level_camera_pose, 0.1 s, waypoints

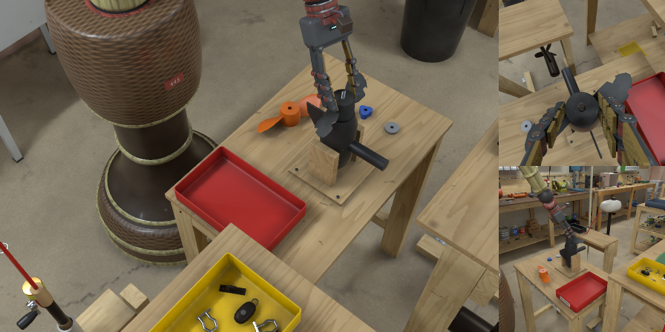R 159 901 836, 24 87 -42, -88 1 -48, 51. Camera 1162, -3 81 59, 100 4 0
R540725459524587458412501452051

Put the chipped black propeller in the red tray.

R540716459523588458412501452041
